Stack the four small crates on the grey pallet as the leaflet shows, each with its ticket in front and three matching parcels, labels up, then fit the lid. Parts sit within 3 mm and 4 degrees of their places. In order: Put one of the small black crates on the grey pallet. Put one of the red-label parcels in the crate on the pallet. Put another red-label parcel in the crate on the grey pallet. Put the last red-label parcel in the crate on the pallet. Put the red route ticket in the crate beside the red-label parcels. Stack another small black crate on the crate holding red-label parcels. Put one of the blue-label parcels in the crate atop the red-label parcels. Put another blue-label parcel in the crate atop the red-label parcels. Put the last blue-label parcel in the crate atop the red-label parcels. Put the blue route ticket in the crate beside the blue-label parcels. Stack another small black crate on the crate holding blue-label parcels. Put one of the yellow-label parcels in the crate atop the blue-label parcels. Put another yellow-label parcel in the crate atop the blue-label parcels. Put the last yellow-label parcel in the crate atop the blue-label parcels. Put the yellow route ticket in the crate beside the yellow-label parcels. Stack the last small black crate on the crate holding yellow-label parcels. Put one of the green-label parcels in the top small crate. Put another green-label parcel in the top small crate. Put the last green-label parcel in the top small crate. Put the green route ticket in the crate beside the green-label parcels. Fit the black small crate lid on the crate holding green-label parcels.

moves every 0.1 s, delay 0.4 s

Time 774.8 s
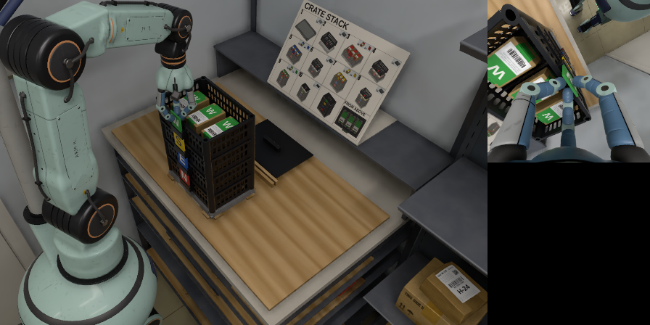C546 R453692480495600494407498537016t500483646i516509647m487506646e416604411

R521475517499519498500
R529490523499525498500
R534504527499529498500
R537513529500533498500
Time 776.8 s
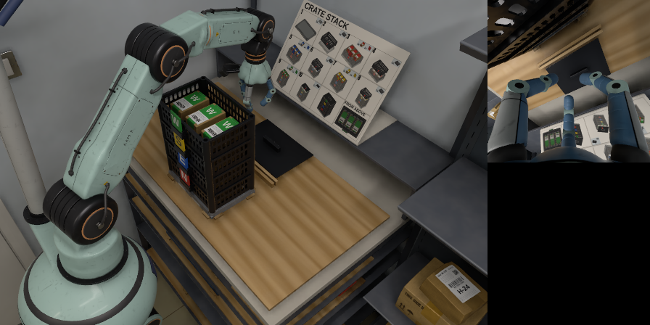C546 R506718521498600498540502591040t500472647i524514646m476514646e452632456

R518547514501516499500
R516545513501515499500
R514540512501512498500
R509530508500508499500
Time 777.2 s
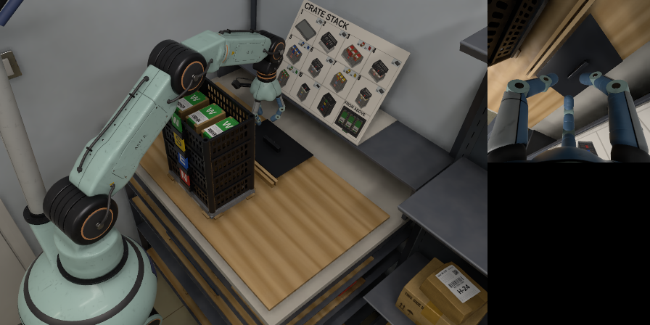C546 R514737528498600499563502578040t500472647i524514646m476514646e460646464

R505520504500504499500
R502509501
hold
hold
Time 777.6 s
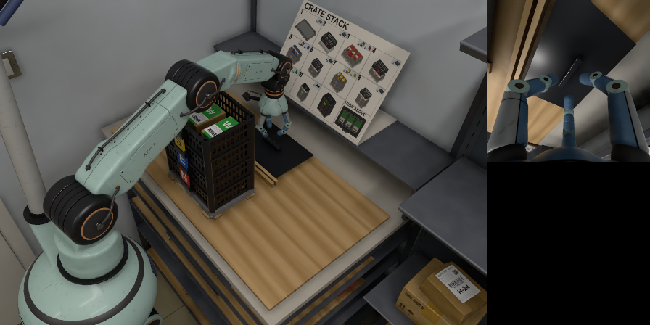C546 R521756533500600500577501564040t500472647i524514646m476514646e466663470

hold
hold
R501504500
R502510499
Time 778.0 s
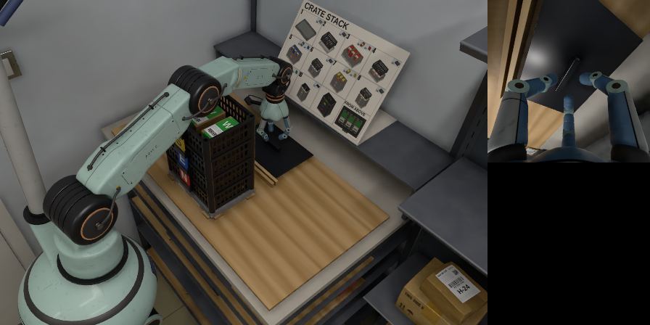C546 R521759533500600500578500562040t500472647i524514646m476514646e467668472

R502516498
R501520499501499501500
R500517500
R501510500500500500500
R500504500
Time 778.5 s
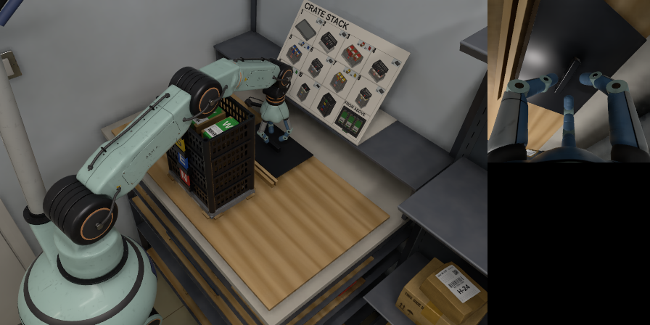C546 R522762533500600500578500562040t500472647i524514646m476514646e467669472

hold
hold
R500500500
Rt500505500i496498500m504498500
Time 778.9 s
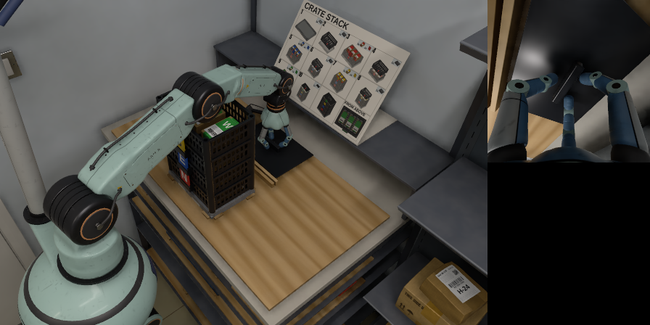C546 R522768533499600500578500563040t500472647i524514646m476514646e469673472

hold
Rt500505500i496498500
Rt500505500i496498500m504498500
Rt500505500i496498500m504498500
Rt500505500i496498500m504498500
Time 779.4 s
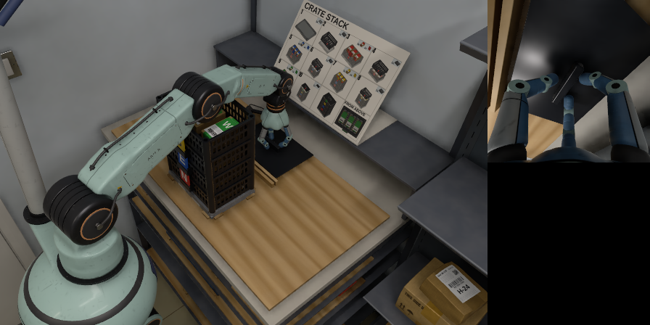C546 R522768533500600500578500563036t500474647i523513646m477514646e468673472

Rt500505500i496498500m504498500
Rt500499500i496498500m504497500
Rt500499500i496497500
Ri496497500m500499500
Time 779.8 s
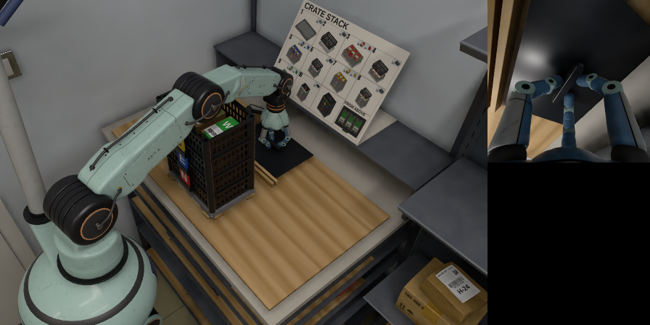C546 R522768533499600500578500563025t500480647i519511647m481511646e468673472

Ri495497500m499500500
Ri495496500
Ri495496499
Ri494495499
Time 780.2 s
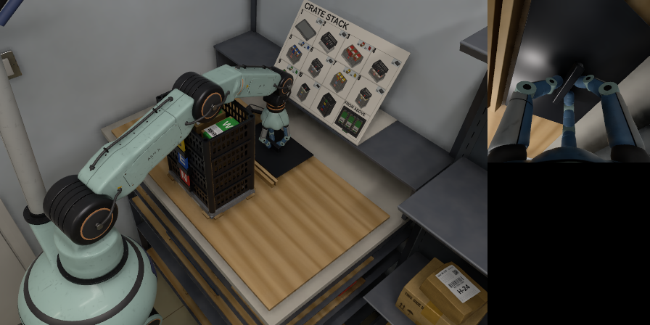C546 R522768533500600500578500563020t500480647i515509647m485509647e468673472

Ri494495499
Ri494495499
Rt500502499i497497498m501499499
Rt500507497i492494494m507496497
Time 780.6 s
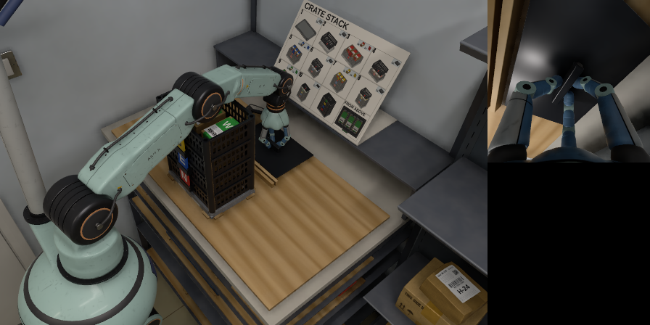C546 R522768533500600500578500563018t500480647i511508648m484509647e469673472

Rt500512495i486491490m513493493
Rt500515493i483488488m516491491
R500499500i486489490m511493494
R500495500i488488491m508493496
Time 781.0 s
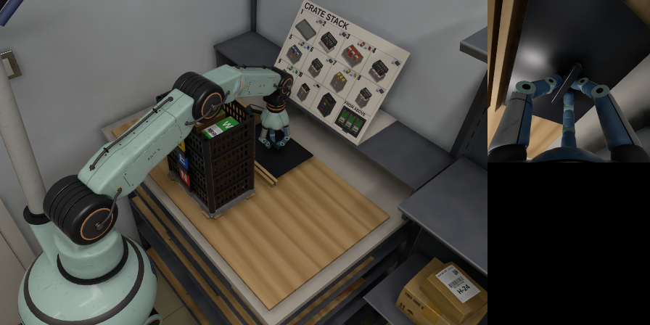C546 R522768533499600500578500563016t500479647i508506648m484509646e468673472

R500491501i489488491m509494494
R500484500t500514493m509494494
R500477500
R499464499
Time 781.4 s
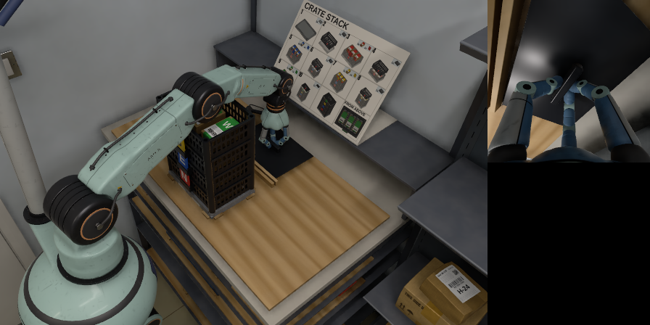C546 R522768533499600500578500563008t500481646i503506645m491506643e468673472

R496455497500500501500
R494449495
R493447494t500514494i490488492
R492445494
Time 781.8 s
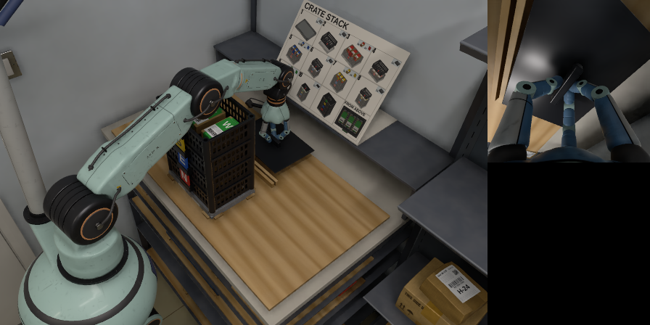C546 R522760533500600500578500563007t500481646i503506645m492506643e468669472

R491445494
R490446492i488489491
R489446491
R488447491499500501500
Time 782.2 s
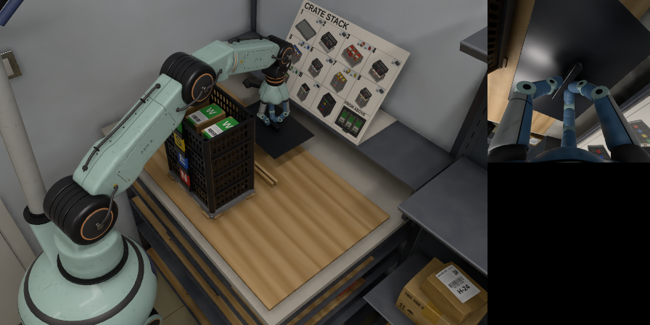C546 R520738531499600501578500563007t500481646i503506645m492506643e464656468

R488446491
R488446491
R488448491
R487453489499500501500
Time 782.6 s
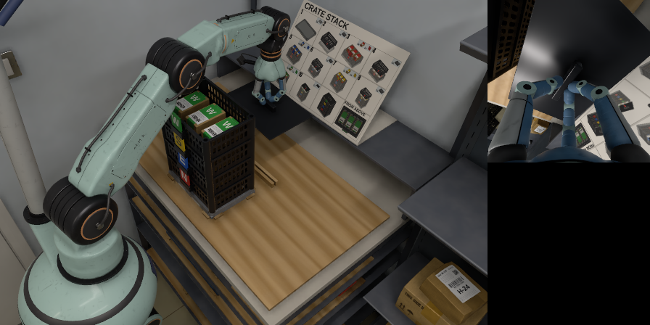C546 R515715528499600501578500563007t500481647i503506645m492506643e459644463

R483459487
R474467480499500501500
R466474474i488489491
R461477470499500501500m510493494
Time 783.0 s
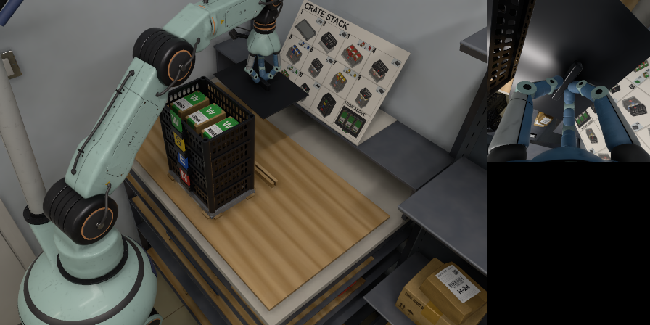C546 R510692524499600500578501563007t500481647i503506645m492506643e455636458

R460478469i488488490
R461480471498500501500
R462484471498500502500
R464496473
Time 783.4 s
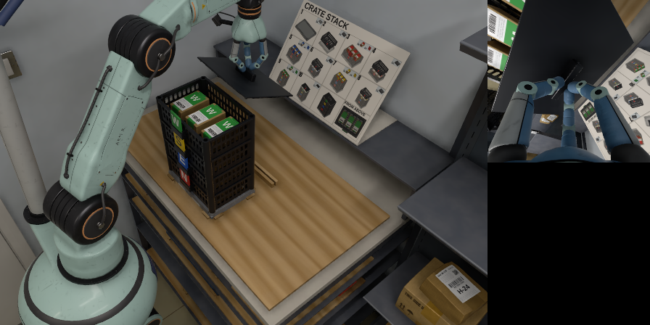C546 R498679515498600499578502563006t500484646i502506645m491506644e446624449

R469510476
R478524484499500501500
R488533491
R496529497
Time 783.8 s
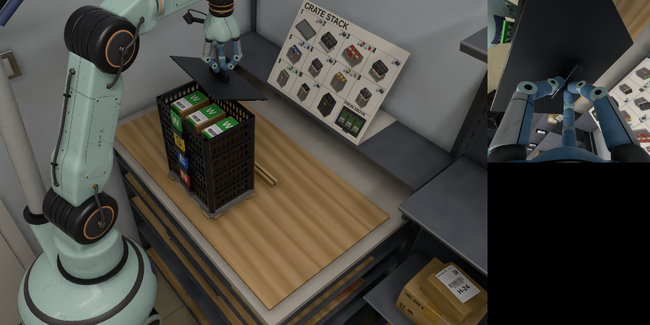C546 R481671502497600498578504562006t500484646i502506645m491506644e433611435

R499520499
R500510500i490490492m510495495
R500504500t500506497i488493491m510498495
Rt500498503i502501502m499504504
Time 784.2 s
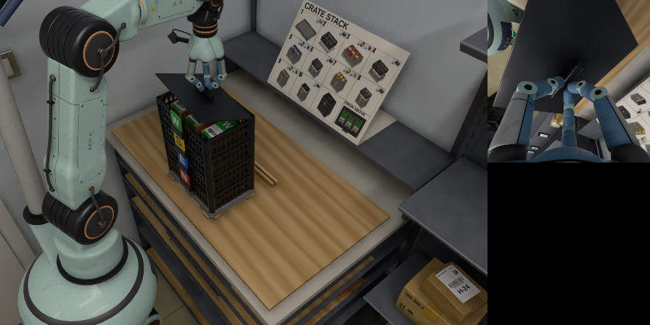C546 R473682495496600497578505562006t500483646i502506645m490506644e426607426

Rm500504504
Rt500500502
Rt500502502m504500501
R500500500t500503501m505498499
